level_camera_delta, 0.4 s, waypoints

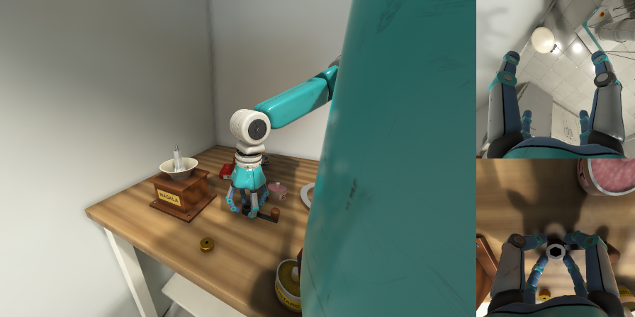R 24 279 340, 0 100 1, 29 1 -96, 40, tips 0 -27 123, 27 0 123, 0 26 123, -27 0 123. L -461 -34 -380, 0 100 0, 51 0 86, 126, tips 0 73 123, 73 0 123, 0 -73 123, -73 0 123. Base. Head -59 22. Camera 1156, 0 38 92, 100 0 0

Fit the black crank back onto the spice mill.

R501500500500501500493t500504500i496500500m500495500r505500500 L500500500500500500500 B500500500 E501500
